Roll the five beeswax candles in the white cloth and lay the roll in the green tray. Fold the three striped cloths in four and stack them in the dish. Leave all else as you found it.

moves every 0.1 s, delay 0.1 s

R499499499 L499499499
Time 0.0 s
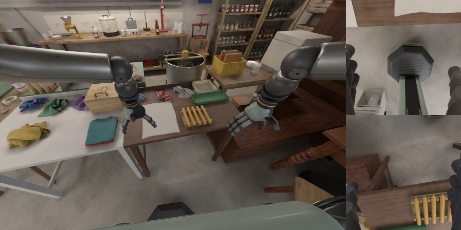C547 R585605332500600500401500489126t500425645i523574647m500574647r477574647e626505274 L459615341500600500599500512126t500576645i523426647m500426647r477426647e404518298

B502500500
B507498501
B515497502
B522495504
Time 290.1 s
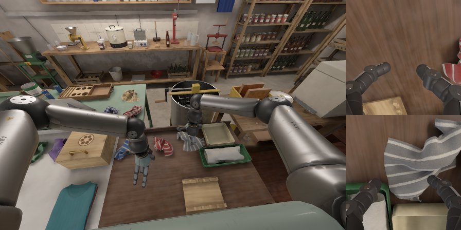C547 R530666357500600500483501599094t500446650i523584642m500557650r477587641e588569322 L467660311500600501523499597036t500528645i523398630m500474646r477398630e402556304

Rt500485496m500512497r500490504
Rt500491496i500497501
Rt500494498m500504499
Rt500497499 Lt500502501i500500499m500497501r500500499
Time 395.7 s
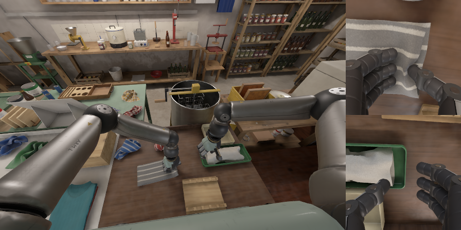C547 R550655326501600499403500478038t500472645i523527647m500527647r477527647e614552310 L499689318501600501597499522013t500514642i523483645m500484645r477484645e441570313

L499502499t500497500i500503500m500503500r500503500
Lt500497500
Li500502500m500502500r500502500
Lt500497499i500502500m500502500r500502500
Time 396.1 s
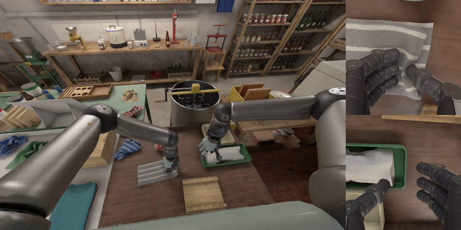C547 R550655326500600499403500478038t500472645i523527647m500527647r477527647e614553310 L499689318500600500597499522005t500510641i523487644m500488644r477488644e441570313

Lt500498500
Lt500500501i500501501m500501501
Lr500500501
Lt500502501
Lt500503501i500499501m500499501
Lt500503501r500499501
Lt500504501i500498501
Lt500503501m500498501r500498501
Lt500503501
hold
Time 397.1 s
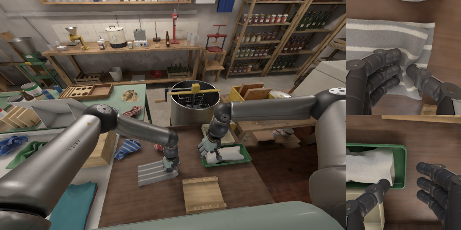C547 R550655326500600499403500478038t500472645i523527647m500527647r477527647e613553310 L499689319501600501597499522008t500514643i523488645m500488645r477488645e441570313

L500502499t500502501i500498501m500498501r500498501
L502502499t500504502i500496502m500496502r500496502
L503502499t500506502i500494502m500494502r500494502
L504502499t500509501i500491501m500491501r500491501
L504503500t500506501i500495501m500494501r500494501
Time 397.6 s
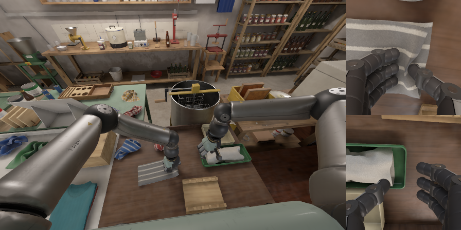C547 R550655326501600499403500478038t500472645i523527647m500527647r477527647e614553310 L500688319500600501597499522015t500517644i523484646m500485646r477484646e442570313

L504503500t500510501i500492501m500491501r500491501
L503503499t500506501i500496501m500495501r500495501
L503503499t500509501i500493501m500492501r500492501
L502503499t500512500i500490501m500489501r500489501
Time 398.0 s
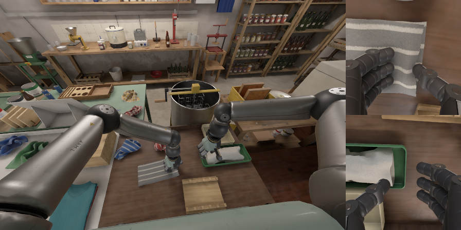C547 R550655326500600499403500478038t500472645i523527647m500527647r477527647e613553310 L501688319500600501597500522028t500523645i523478646m500478646r477478646e444571313

Lt500513500i500488501m500487501r500488501
Lt500506499i500489500m500488500r500489500
Lt500500499r500491500
Lt500497500r500493500
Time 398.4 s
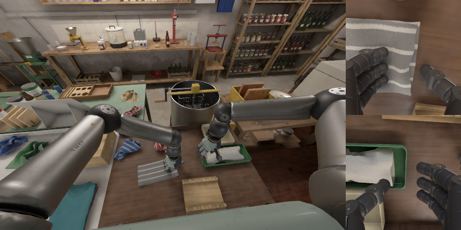C547 R550655326500600499403500478038t500472645i523527647m500527647r477527647e613553310 L502688319500600501597500522047t500533645i523469646m500468646r477469646e444571313

Li500496501m500496501
Lm500498501r500497501
Li500498501m500499501r500499501
Li500499501m500500501r500500501
Lr500501501
Li500500501m500501501r500501501
L499502499500500500500r500502501
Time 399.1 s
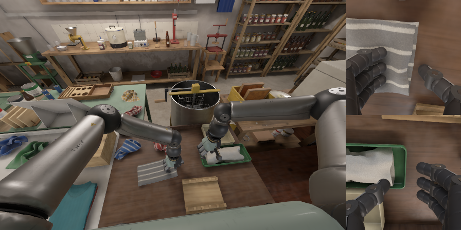C547 R550655326500600499403500478038t500472645i523527647m500527647r477527647e613553310 L502688319500600500598500522044t500530645i523469646m500468646r477468646e444571313

L499503499499500501500i500500501m500501501r500502501
L500503499499500502500m500502501r500502501
L500503499500500502500i500501501r500503500
L500503499500500502500i500501501m500502501r500503500
